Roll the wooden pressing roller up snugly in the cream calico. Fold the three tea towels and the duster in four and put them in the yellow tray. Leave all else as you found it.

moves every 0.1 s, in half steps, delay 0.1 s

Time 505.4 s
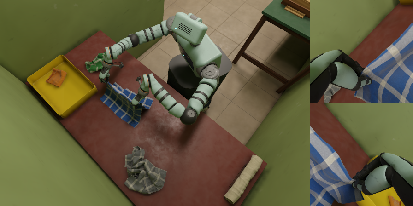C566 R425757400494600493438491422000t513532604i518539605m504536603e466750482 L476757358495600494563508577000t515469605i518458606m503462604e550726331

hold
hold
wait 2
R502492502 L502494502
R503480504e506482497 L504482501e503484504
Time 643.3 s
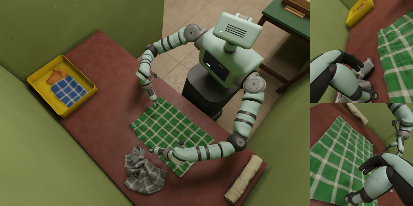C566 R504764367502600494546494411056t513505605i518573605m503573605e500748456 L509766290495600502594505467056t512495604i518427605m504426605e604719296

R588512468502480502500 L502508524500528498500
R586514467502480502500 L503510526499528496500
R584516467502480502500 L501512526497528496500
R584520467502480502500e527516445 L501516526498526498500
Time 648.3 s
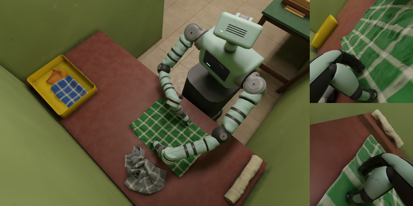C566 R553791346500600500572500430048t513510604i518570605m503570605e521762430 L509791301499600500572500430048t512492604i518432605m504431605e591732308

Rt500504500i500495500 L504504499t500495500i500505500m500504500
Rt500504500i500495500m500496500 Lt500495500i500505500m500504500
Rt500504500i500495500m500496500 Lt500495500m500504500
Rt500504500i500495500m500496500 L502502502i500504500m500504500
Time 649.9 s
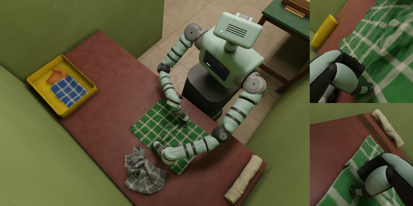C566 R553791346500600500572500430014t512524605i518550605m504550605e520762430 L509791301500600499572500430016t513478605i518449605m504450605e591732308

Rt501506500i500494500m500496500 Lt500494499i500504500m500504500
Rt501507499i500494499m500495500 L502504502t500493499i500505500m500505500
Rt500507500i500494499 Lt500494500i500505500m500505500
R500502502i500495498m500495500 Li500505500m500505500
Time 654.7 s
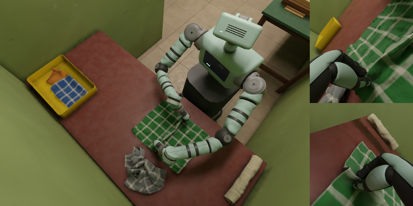C566 R552782345501600500572500430000t512532605i518543606m503544606e517757427 L510782301500600501572500430000t512470605i518458605m505457606e594729304

hold
R500492502 L500492502
R501484504 L503482504
R501472504 L503470504498498500500
R501458504500498502500 L501458504
R501448504 L501446506500498500500
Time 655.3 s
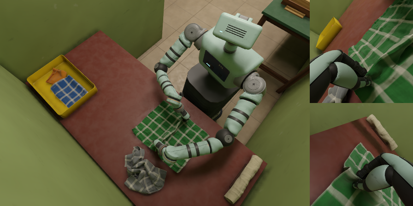C566 R552777345500600500572500431000t512532605i518543606m503544606e514754426 L510777301500600500572500431000t513470605i519459605m505457606e595726302

R499442506e485474486 L501440508
R497438509 L499436508500498500500
R496438511 L498436513
R494438513 L497436515502500502500
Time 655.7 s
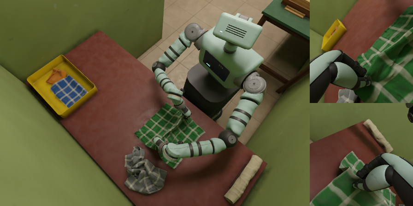C566 R551766346500600500572500431000t512532605i518543606m503544606e511749424 L509766302500600500573500432000t513470605i519459605m505457606e596722300

R493438517500498500500 L495438515
R493438519 L493438517503500504500e490468500
R491440520 L491440520505500505500
R488442522 L492440522505500503500
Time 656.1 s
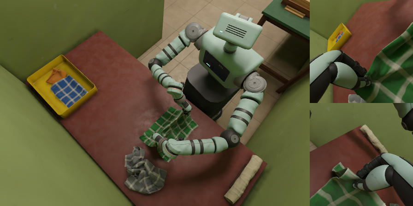C566 R550753349500600500573500431000t512532605i518543606m503544606e505740424 L508753305498600501573502432000t513470605i519459605m505457606e595715299

R486442527e479464508 L490442524505500503500
R485442529500500502500e479464510 L486444527505500505500
R483446529503500504500 L483444531505500505500
R479450532505500503500 L480450534505500505500
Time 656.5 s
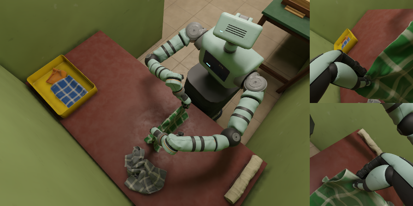C566 R547740355499600500573501431000t512532605i518543606m503544606e500731425 L505740310495600505573507432000t513470605i519459605m505457606e594709300

R476456537505500503500 L476456537505500507500
R473468541505500503500 L471466542505500507500
R467482544505500503500 L467482546505500505500
R463492545505500503500 L466492547503500504500
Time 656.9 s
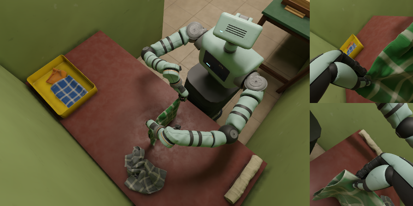C566 R540731363496600503573505431000t512532605i518543606m503544606e493721433 L498731319490599509572514432000t513470605i519459605m505457606e587706304

R466496540503500504500e488500539 L467496542503500504500
R473496533503500504500e493504530 L473498533503500504500
R482498523e494500523 L484498523
R490498514 L492496514
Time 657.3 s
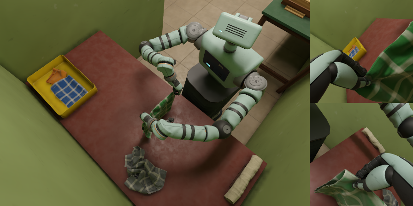C566 R532731372494600505572508431000t512532605i518543606m503544606e491721441 L491731327488599511572516432000t513470605i519459605m505457606e582706309

hold
hold
hold
hold
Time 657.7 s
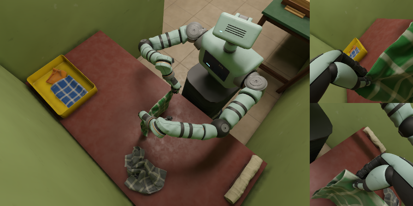C566 R531731373494600506572508432000t512532605i518543606m503544606e491721442 L490731328488599511572517433000t513470605i519459605m505457606e581706309

hold
hold
hold
R504498499
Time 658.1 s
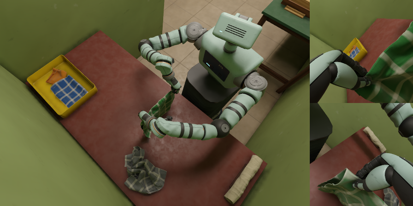C566 R532731373494600506572508432000t512532605i518543606m503544606e491721442 L490731328488599511572517433000t513470605i519459605m505457606e581706309

hold
hold
hold
hold
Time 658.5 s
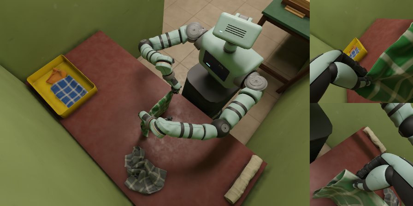C566 R532731372494600506572508432000t512532605i518543606m503544606e491721442 L490731328488599511572517433000t513470605i519459605m505457606e581706309

hold
hold
hold
hold
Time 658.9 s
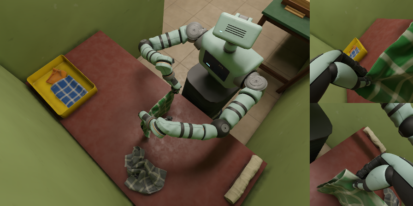C566 R532731372494600506572508432000t512532605i518543606m503544606e491721442 L490731328488599511572517433000t513470605i519459605m505457606e581706309

hold
hold
hold
hold
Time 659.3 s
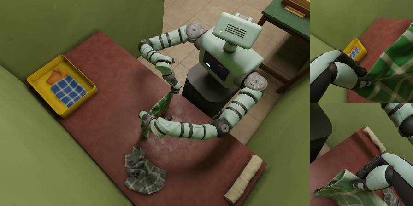C566 R532731372494600506572508432000t512532605i518543606m503544606e491721442 L490731328488599511572517433000t513470605i519459605m505457606e581706309

hold
hold
hold
hold
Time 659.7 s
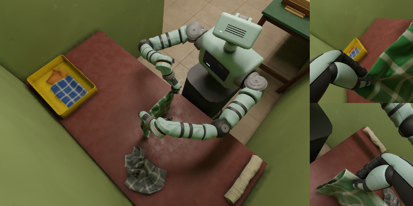C566 R532731372494600506572508432000t512532605i518543606m503544606e491721442 L490731328488599511572517433000t513470605i519459605m505457606e581706309

hold
hold
hold
hold
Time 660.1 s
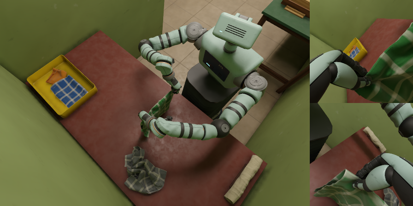C566 R532731372494600506572508432000t512532605i518543606m503544606e491721442 L490731328488599511572517433000t513470605i519459605m505457606e581706309

hold
hold
hold
hold
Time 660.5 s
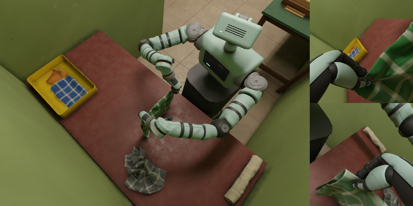C566 R532731372494600506572508432000t512532605i518543606m503544606e491721442 L490731328488599511572517433000t513470605i519459605m505457606e581706309

hold
hold
hold
hold
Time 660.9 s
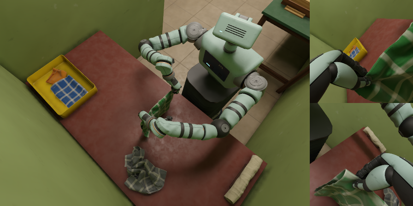C566 R532731372494600506572508432000t512532605i518543606m503544606e491721442 L490731328488599511572517433000t513470605i519459605m505457606e581706309

hold
hold
hold
hold
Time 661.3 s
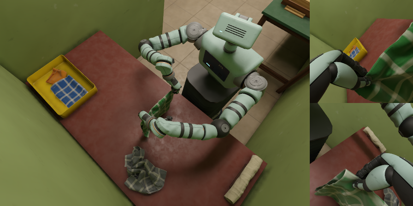C566 R532731372494600506572508432000t512532606i518543606m503544606e491721442 L490731328488599511572517433000t513470605i519459605m505457606e581706309

hold
R504502499502500502500 L506504497502500502500
R508510497503500504500 L509512494505500505500
R513520492505500503500 L512522490505500507500
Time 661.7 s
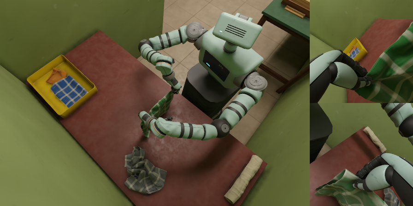C566 R532732372493600507572510432000t512532605i518543606m503544606e491721441 L490732328487598513572518433000t513470605i519459605m505457606e583708308

R518528489505500505500 L517530483507500507500
R522534484505500507500 L521534480507500507500
R523536482505500505500 L525536479507500507500
R525536479505500505500 L526536477505500507500
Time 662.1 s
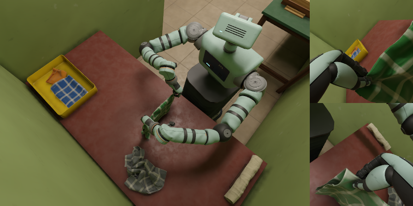C566 R535738370489599510572515432000t512532605i518543606m503544606e492723438 L493738325482597517571524434000t513470605i519459605m505457606e587714305

R527536479505500505500e518526466 L527536479505500505500e528528485
R528534477505500505500 L528536477505500505500
R528534477503500506500 L528536477505500503500
R528534477503500506500 L528532477505500503500
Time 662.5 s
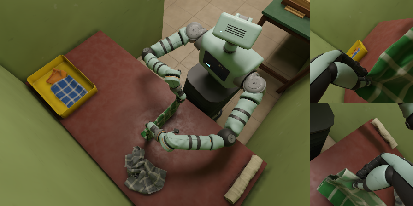C566 R541748364485598515571521433000t512532605i518543606m503544606e497728429 L499748319477595521569531435000t513470605i519459605m505457606e596723301

R528534477503500504500 L529532479505500503500
R528532477503500504500 L528534477505500505500
R528532477505500505500 L528534477505500505500
R526534477505500505500 L528534477503500506500
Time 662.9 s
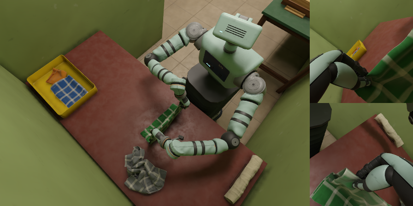C566 R546755359482597517571525434000t512532605i518543606m503544606e500731424 L504755314474594524569535436000t513470605i519459605m505457606e601728299

R526534477503500506500e529522470 L528534477503500506500
R529532479503500506500e531524470 L528532477505500505500
R528532477503500506500 L528534477505500503500
R528532477503500506500 L528532477505500503500
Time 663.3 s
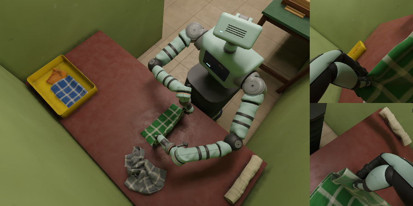C566 R553764353478595522569531435000t512532606i518543606m503544606e508735415 L511764308470591528567541438000t513470605i519459605m505457606e608735299

R530530476503500506500 L528530477505500505500
R530530474505500505500 L530530476505500505500
R530530474505500505500 L530530476503500506500
R530528474505500505500 L530530474503500506500
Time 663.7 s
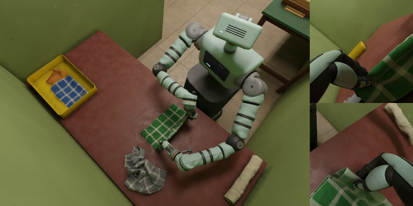C566 R559772347474593526568537436000t512532606i518543606m503544606e516736407 L517772302467589531565546439000t513470605i519459605m505457606e613741300

R530528474503500506500 L530528474505500503500
R532526474503500506500 L532526474505500503500
R532524474503500504500 L532524472
R534522472 L532522472e499512508
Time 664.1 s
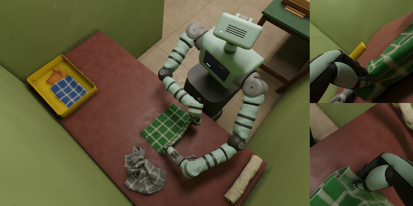C566 R565778341470591529566542438000t512532606i518543606m503544606e522737402 L523778296464587534564550441000t513470605i519459605m505457606e615743300

R534520472e536488471 L534518474e497514509
R530516474e528476473 L532516476e497510507
R526512477498500500500e526478475 L527512479e494504503
R522508484e521484480 L522508484500500500500
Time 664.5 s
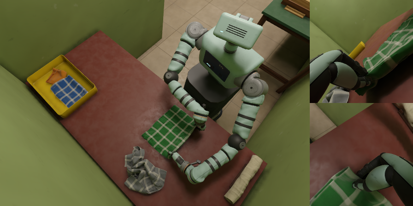C566 R573783334469590530566543438000t512532605i518543606m503544606e532733395 L531784289464587534563550441000t513470605i519459605m505457606e617746302

R514504489e514488487 L514504489
L508500497
L502496502
hold
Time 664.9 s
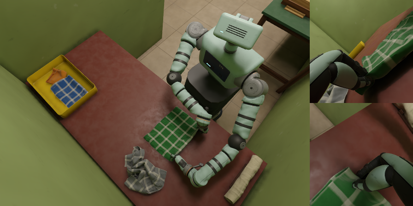C566 R576785331469590529566543438000t512532606i518543606m503544606e533732393 L534785286463586535563550441000t513470605i519459605m505457606e617746302

hold
hold
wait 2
L499494504
R499496504
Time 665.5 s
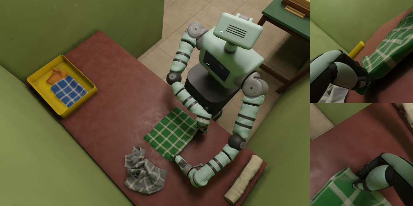C566 R576785332469591529566542438000t512532606i518543606m503544606e533732393 L534785286464586534563550441000t513470605i519459605m505457606e617746302

hold
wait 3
Rt503518493i498491496m501495497 Lt502482493i498509496m499506497
Rt502505497i499502499m501504499 Lt501494497i499497500m499496499
Rt501490499i500514500m501513499 Lt500509499i499484501m499489499
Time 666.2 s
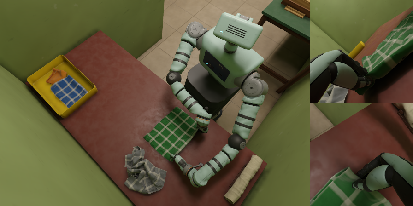C566 R576785332469591529566542438000t511532605i517544606m503546606e533732393 L533785286464586534563550441000t513470605i519458605m504456606e617746302

Rt501484500i501519500m500516500 Lt500514499i500480500m500484499
Rt501482500i500518500m500515500 Lt500516500i499481499m500486499
Rt500490500i500509500m500508500 Lt500509500i499490499m500489500
hold
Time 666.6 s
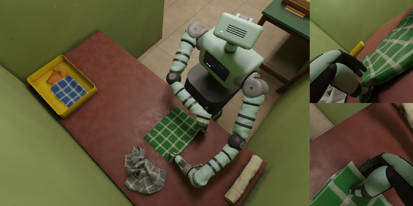C566 R576785332469591529566542438033t513517605i518563605m504562605e533732393 L533785286464586534563550441032t513483604i518438605m504440605e617746302

hold
Lm500499500
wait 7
R502498502498500498500 L503496504498500498500
R504498499495500495500e496498501 L504498501495500495500
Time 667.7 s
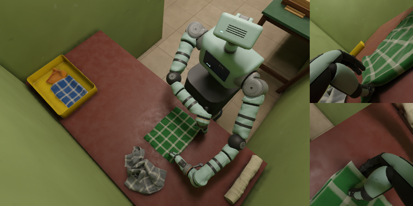C566 R576785332469591529566542438035t513516605i518563606m504563605e533732393 L533785286464586534563550441035t513484604i518437605m504437605e617746302

R506498497490500492500e489496504 L506498499490500492500
R509498494487500486500e483498507 L510496496485502486500
R514498489483500483500e483500509 L515496491480502481500
R518498485480500481500e485502509 L520496486478500477500
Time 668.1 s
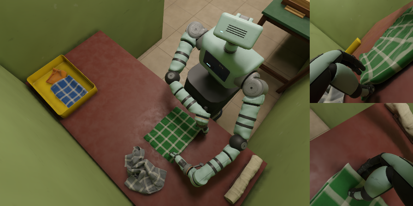C566 R577785330476594523568534435035t513516605i518563606m504563605e530731394 L535785285470591528566541438035t513484604i518437605m504437605e618744300

R522496484480500479500e487504508 L523494482478500477500
R523496482480500477500e492514512 L523494482478500477500
R518486485480500481500 L518484487480500481500
R509472494485500484500 L511470494485500486500
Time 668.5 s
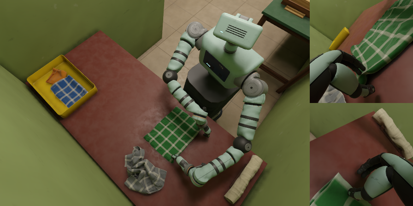C566 R582785325491599509572513432035t513516605i518563606m504563605e528732396 L540785280486598513571518433035t513484604i518437605m504437605e621739297

R504464501490500490500 L504462499490500492500
R503464504495500495500 L501460504495500495500
R500470502497500496500 L501468504
R500478502 L500476502
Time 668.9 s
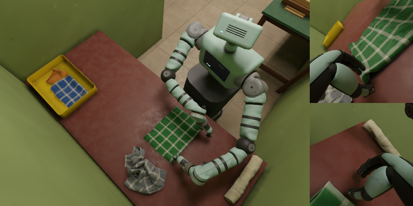C566 R584779324499600501573501431035t513516605i518563606m504563605e525733398 L542779279494600504573507432035t513484604i518437605m504437605e623734294

R500484502 L500484502
hold
hold
hold
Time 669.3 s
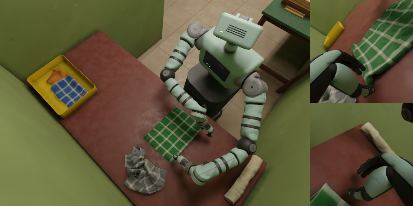C566 R584776324500600500573500431035t513516605i518563606m504563605e524731398 L541776279494600505572507431035t513484604i518437605m504437605e623733294

R492492512500504500500t500495500i500505500m500505500 L503492506500496500500t500506500i500494500m500494500
R479484522500510500500t500490500i500511500m500511500 L503486508500490498500t500511500i500489500m500489500
R465476533498516500500t500490500 L504478510500482498500i500491500
R455470542498522500500 L504472513500476498500
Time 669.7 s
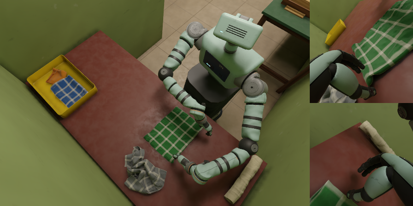C566 R581774327500600500569500428048t512510605i518570606m504570605e521731400 L542774280495600504576507436049t513491605i518430605m504430605e624733293

R447468548500528500500 L506470513500472498500
R444470548500530500500 L509474515500470498500
R445478544500532500500 L509480517500468500500
R446488540502532500500 L511488518500468500500
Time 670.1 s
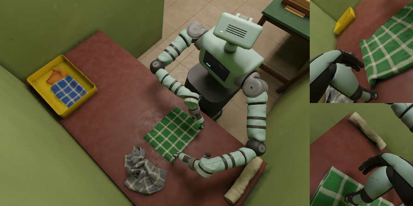C566 R567767337500600499549499413056t512505605i518574606m504574605e506727413 L543769283496600502590505457056t513495604i518427605m504426605e635730291

R445494536502532500500 L511494518500468500500
R445498534502532500500 L510496521500468500500
R445500532500532500500 L512498520500470498500
R444500530500532502500 L512498520500470498500
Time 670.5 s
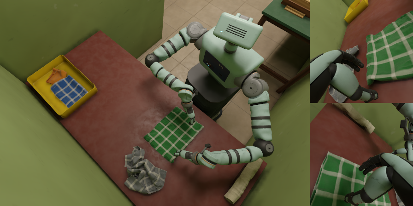C566 R556767344500600499529499404056t512505605i518574606m504574605e501726420 L545768286496600501597505478056t513495604i518427605m504426605e640728291

R444500528500532502500 L512498522500468500500
R443500524500534500500 L514498524500468500500e521500502
R445502520500532500500 L514498524500468500500
R448502517500532500500 L514498524500468500500
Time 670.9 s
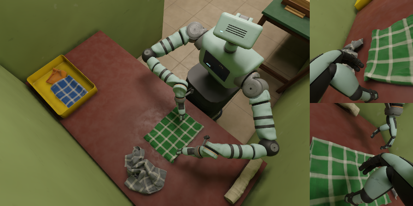C566 R543768349500600499504499400056t512505605i518574606m504574605e496726430 L548769290496600500600504502056t513495604i518427605m504426605e646726291

R453502510502532500500 L514500524500468498500
R456502506500532502500 L513500526500468498500
R463502498500532502500 L513500526502468500500
R470504493500530500500 L513500526502468500500
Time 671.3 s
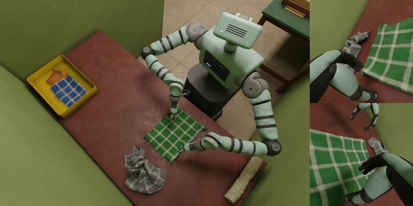C566 R533769350500600500479500402056t512505605i518574606m504574605e494726434 L551769295497600499596504526056t513495604i518427605m504426605e649726292

R476504488500530500500 L511502527500468498500
R477506484500530500500 L511504527502468498500
R478510479500530500500 L509508529502468498500
R478512479498530502500 L509512529502468498500
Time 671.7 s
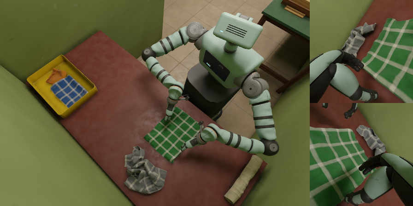C566 R527771347501600500457500410056t512505605i518574606m504574605e495727431 L554771301498600499587502549056t513495604i518427605m504426605e647728292

R478516479498528502500 L509518529502468498500
R478524479500526500500 L507524531502468498500
R483534483500522500500 L505534530502472498500
R491542485498516500500 L502540524500478498500
